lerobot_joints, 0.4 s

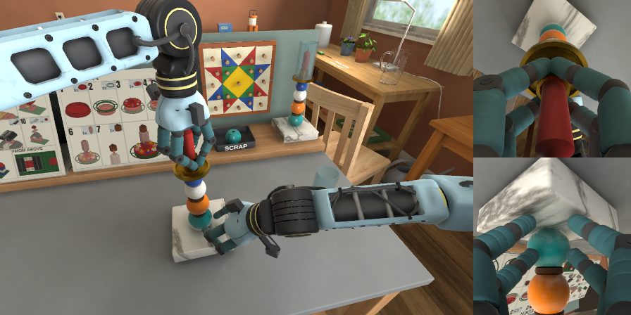R joints 86 54 -99 132 50 -46 -45, 442 -35 63, 47 53 -70, -75 66 0, 27, tips 19 -22 131, 19 22 131, -19 22 131, -19 -21 131. L joints 120 9 -99 70 -61 97 7, 482 3 241, 0 0 -100, 59 -80 0, 0, tips 20 5 128, 19 -7 129, -19 -6 129, -19 7 129. Torso joints 571. Base. Head -11 38. Camera 137 -18 505, 77 -16 -61, -20 -98 0
{"right_j1.pos": 85.8, "right_j2.pos": 54.2, "right_j3.pos": -98.7, "right_j4.pos": 132.5, "right_j5.pos": 49.6, "right_j6.pos": -46.1, "right_j7.pos": -45.2, "right_grip.pos": 24, "right_thumb_x.pos": 18.6, "right_thumb_y.pos": -21.6, "right_thumb_z.pos": 131.1, "right_index_x.pos": 18.6, "right_index_y.pos": 21.5, "right_index_z.pos": 131.2, "right_middle_x.pos": -18.6, "right_middle_y.pos": 22.1, "right_middle_z.pos": 130.9, "right_ring_x.pos": -18.6, "right_ring_y.pos": -21.4, "right_ring_z.pos": 131.2, "left_j1.pos": 120.2, "left_j2.pos": 9.1, "left_j3.pos": -99.1, "left_j4.pos": 70.1, "left_j5.pos": -60.7, "left_j6.pos": 96.7, "left_j7.pos": 6.7, "left_grip.pos": 0, "left_thumb_x.pos": 19.7, "left_thumb_y.pos": 4.9, "left_thumb_z.pos": 128.1, "left_index_x.pos": 18.6, "left_index_y.pos": -7.3, "left_index_z.pos": 129.0, "left_middle_x.pos": -18.6, "left_middle_y.pos": -6.2, "left_middle_z.pos": 129.0, "left_ring_x.pos": -18.6, "left_ring_y.pos": 6.9, "left_ring_z.pos": 129.0, "t1.pos": 571.4, "forward.pos": 0.0, "left.pos": 0.0, "turn_left.pos": 0.0, "pan.pos": -11.5, "tilt.pos": 37.8}

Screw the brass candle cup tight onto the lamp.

{"right_j1.pos": 85.4, "right_j2.pos": 54.1, "right_j3.pos": -99.0, "right_j4.pos": 132.2, "right_j5.pos": 49.1, "right_j6.pos": -45.9, "right_j7.pos": -45.1, "right_grip.pos": 28, "right_thumb_x.pos": 19.6, "right_thumb_y.pos": -23.0, "right_thumb_z.pos": 131.5, "right_index_x.pos": 18.6, "right_index_y.pos": 23.5, "right_index_z.pos": 131.2, "right_middle_x.pos": -18.6, "right_middle_y.pos": 22.1, "right_middle_z.pos": 131.7, "right_ring_x.pos": -18.6, "right_ring_y.pos": -22.0, "right_ring_z.pos": 131.5, "left_j1.pos": 115.1, "left_j2.pos": 9.6, "left_j3.pos": -91.4, "left_j4.pos": 69.9, "left_j5.pos": -67.3, "left_j6.pos": 100.7, "left_j7.pos": -56.5, "left_grip.pos": 0, "left_thumb_x.pos": 18.3, "left_thumb_y.pos": -6.6, "left_thumb_z.pos": 122.0, "left_index_x.pos": 18.6, "left_index_y.pos": 15.2, "left_index_z.pos": 116.1, "left_middle_x.pos": -18.6, "left_middle_y.pos": 14.8, "left_middle_z.pos": 116.1, "left_ring_x.pos": -18.6, "left_ring_y.pos": -15.8, "left_ring_z.pos": 115.3, "t1.pos": 571.0, "forward.pos": 0.0, "left.pos": 0.0, "turn_left.pos": 0.0, "pan.pos": -11.5, "tilt.pos": 37.8}
